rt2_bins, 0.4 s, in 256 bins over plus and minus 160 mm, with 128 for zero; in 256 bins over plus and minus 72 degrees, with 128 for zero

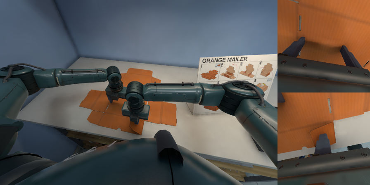R 334 76 40, 0 -1 -100, 0 -100 1, 0. L 444 204 15, 1 0 -100, -1 -100 0, 100. Base. Camera 104 16 508, 66 14 -74, 21 -98 0

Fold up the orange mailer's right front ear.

0 128 130 115 128 128 128 255 128 128 128 128 128 128 23 128 128 128
